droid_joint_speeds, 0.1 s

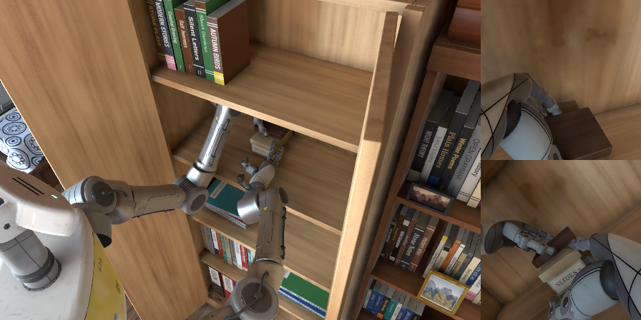R joints 78 -10 -70 50 -144 3 -67, 530 489 44, -31 93 -22, 94 33 9, 98, tips 17 40 131, 27 142 118, 5 166 110, -12 138 121. L joints 33 31 34 104 20 -100 38, 633 587 82, 40 -32 -86, -67 -74 -4, 43, tips 12 -10 134, 17 -90 136, 7 -48 68, -11 -47 60. Torso joints 894. Camera 385 -420 930, 9 71 -70, 98 -19 -7

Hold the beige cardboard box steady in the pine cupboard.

[0.00, 0.00, 0.00, 0.00, 0.00, 0.00, 0.00, 0.05, 0.000, 0.000, 0.000, 0.000, 0.000, 0.000, 0.000, 0.000, 0.000, -0.023, -0.002, 0.009, -0.01, -0.01, 0.00, -0.01, -0.01, 0.03, 0.00, 0.73, 0.000, 0.000, 0.000, 0.000, 0.000, 0.000, 0.000, 0.000, 0.000, 0.000, 0.000, 0.000, 0.000]
